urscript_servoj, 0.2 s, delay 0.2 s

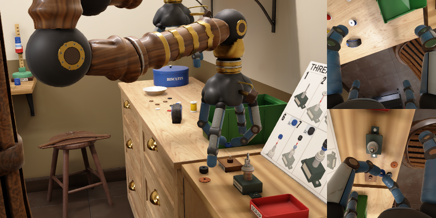R joints -13 -13 13 111 3 -98 -115, 439 -258 100, 0 0 -100, -45 90 0, 11, tips 0 -15 163, 117 0 176, 0 16 164, -119 0 175. L joints -73 41 88 107 -43 -104 63, 586 131 259, 0 0 -100, 0 -100 0, 195, tips 0 110 179, 110 0 179, 0 -110 179, -110 0 179. Torso joints 631. Camera -255 -940 444, 57 78 -25, 80 -60 -4
servoj([-0.2353, -0.2290, 0.2281, 1.9419, 0.0550, -1.7139, -2.0115]) # right
rq_move(240) # right
set_thumb([0.000, -0.015, 0.163]) # right
set_index([0.117, 0.000, 0.176]) # right
set_middle([0.000, 0.016, 0.164]) # right
set_ring([-0.119, 0.000, 0.175]) # right
servoj([-1.2690, 0.7202, 1.5371, 1.8646, -0.7467, -1.8109, 1.0957]) # left
rq_move(0) # left
set_thumb([0.000, 0.110, 0.179]) # left
set_index([0.110, 0.000, 0.179]) # left
set_middle([0.000, -0.110, 0.179]) # left
set_ring([-0.110, 0.000, 0.179]) # left
set_torso([0.631])

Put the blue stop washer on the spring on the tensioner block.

servoj([-0.1931, -0.2059, 0.3188, 1.9236, 0.0635, -1.7265, -2.1412]) # right
rq_move(255) # right
set_thumb([0.000, -0.012, 0.160]) # right
set_index([0.116, 0.000, 0.176]) # right
set_middle([0.000, 0.009, 0.159]) # right
set_ring([-0.116, 0.000, 0.176]) # right
servoj([-1.2691, 0.7197, 1.5376, 1.8657, -0.7462, -1.8113, 1.0949]) # left
